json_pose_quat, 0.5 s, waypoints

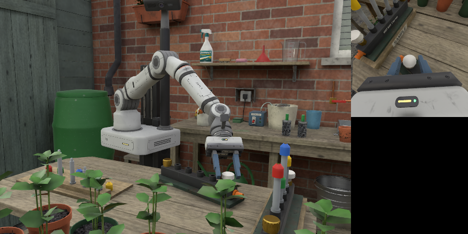R 341 773 85, 56 50 -66, 68 -74 2, 47. Camera 1053 1165 373, -76 -63 -15, -64 77 1
{"arm": {"position": [0.341, 0.773, 0.085], "rotation": [0.142, -0.847, -0.334, -0.388], "gripper": 0.047}}

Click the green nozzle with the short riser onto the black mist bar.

{"arm": {"position": [0.352, 0.734, 0.118], "rotation": [0.140, -0.847, -0.335, -0.388]}}
